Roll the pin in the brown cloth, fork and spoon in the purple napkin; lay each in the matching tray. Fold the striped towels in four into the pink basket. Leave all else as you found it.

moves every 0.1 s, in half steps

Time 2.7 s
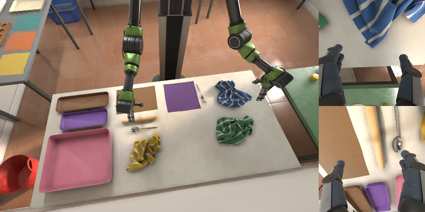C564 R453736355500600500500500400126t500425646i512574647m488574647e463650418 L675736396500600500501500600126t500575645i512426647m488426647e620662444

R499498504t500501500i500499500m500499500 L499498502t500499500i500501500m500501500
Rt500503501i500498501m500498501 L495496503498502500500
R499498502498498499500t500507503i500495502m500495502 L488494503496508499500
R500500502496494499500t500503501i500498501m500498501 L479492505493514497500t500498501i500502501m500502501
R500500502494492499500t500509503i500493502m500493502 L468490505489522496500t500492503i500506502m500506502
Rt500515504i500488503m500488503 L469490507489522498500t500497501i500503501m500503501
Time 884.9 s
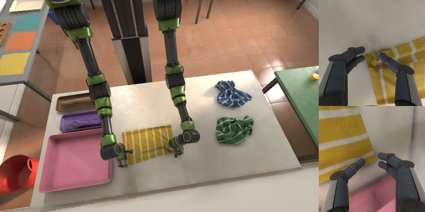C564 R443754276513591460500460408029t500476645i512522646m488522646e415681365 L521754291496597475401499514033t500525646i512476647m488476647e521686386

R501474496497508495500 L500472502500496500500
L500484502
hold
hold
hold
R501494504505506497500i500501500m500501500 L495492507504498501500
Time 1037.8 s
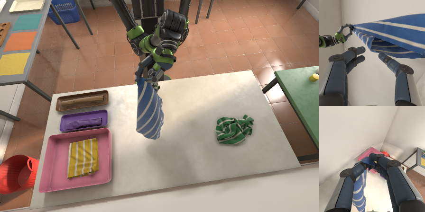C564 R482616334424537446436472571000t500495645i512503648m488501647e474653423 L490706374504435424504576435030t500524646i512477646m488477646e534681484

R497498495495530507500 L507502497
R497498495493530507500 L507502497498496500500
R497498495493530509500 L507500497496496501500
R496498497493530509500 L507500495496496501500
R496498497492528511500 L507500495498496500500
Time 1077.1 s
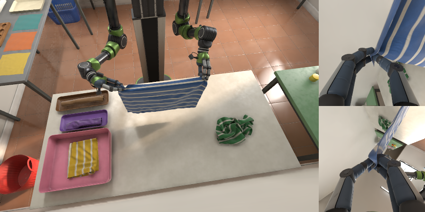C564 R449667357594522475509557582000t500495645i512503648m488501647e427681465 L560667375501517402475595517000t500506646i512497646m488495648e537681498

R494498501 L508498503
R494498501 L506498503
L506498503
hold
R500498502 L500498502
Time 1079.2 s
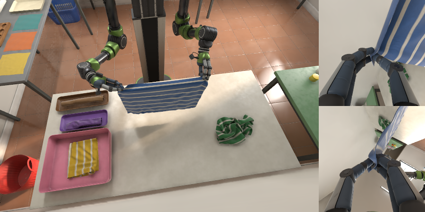C564 R448667357594522475509557582000t500495645i512503648m488501647e427681465 L560667375501517402475595517000t500506646i512497646m488495648e537681498

hold
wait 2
R499502506 L501502506
R498504510502498500500 L500504510500502500500
R498510516 L499510518502502502500
R497512522500500500500 L497512522501502504500
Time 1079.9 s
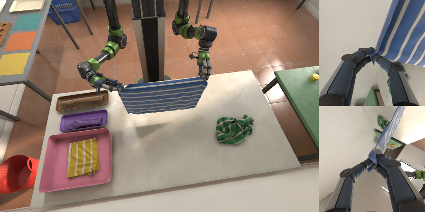C564 R448668358594522475508556582000t500495645i512503648m488501647e427681465 L560668376500518402474595517000t500506646i512497646m488495648e536681499

R496516526 L496516526
R496516528 L496516526501502506500
R496518528500502502500 L498518528501502506500
R496518528 L498518528501502506500
R496518528 L496518528501500506500
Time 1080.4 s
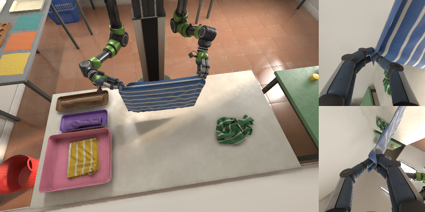C564 R447672364594523474509556582000t500495645i512503648m488501647e429681471 L559672381498519402471594518000t500506646i512497646m488495648e534680504

R496518528 L496518528503500507500
R496518528500502500500 L496518528503500507500
R496516528 L496518528501502506500
R498518528500502500500 L496518528501502506500
R498518528500502500500 L498518528501500506500
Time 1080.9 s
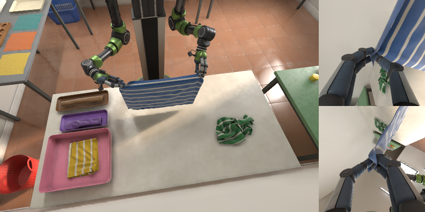C564 R447676369594523473510556582000t500495645i512503648m488501647e431681476 L558676387496520402466592520000t500506646i512497646m488495648e530679509

R498518528 L498518528501500506500
R496516526500502500500 L496516526501500506500
R497512522 L497514522501500506500
R497510518 L498510516
hold
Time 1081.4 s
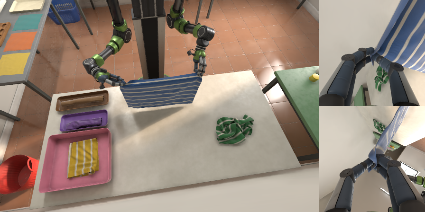C564 R446679373593523472511556582000t500495645i512503648m488501647e434681480 L558679391495521402463590521000t500506646i512497646m488495648e527678513

hold
hold
hold
hold
hold
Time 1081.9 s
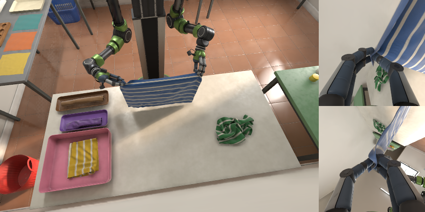C564 R446679373593523472511556582000t500495645i512503648m488501647e434681481 L558679391495521402463590521000t500506646i512497646m488495648e527678514

R498498502
hold
hold
hold
hold
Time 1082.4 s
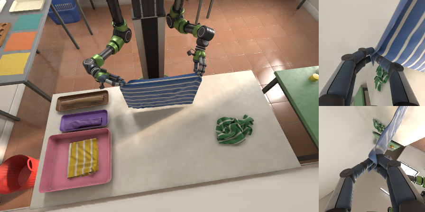C564 R446679373593523472511556582000t500495645i512503648m488501647e434681481 L558679391495521402463590521000t500506646i512497646m488495648e527678514

hold
hold
hold
hold
hold
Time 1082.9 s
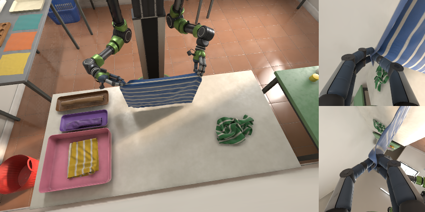C564 R446679373593523472511556582000t500495645i512503648m488501647e434681481 L558679391495521402463590521000t500506646i512497646m488495648e527678514

hold
hold
hold
hold
hold
